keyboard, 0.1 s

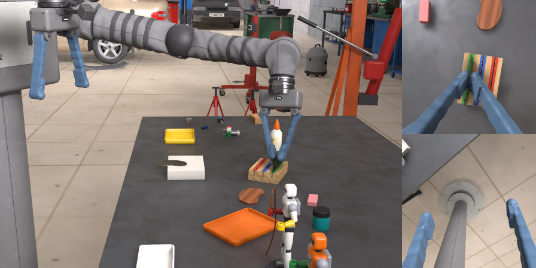R -291 195 1014, 0 100 0, -43 0 -90, 124. L 188 385 1135, -7 94 -35, -91 8 40, 0. Camera 1286, 0 28 96, 100 -1 0

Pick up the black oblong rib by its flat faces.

R> d5 f1 q1 l1 L> r5
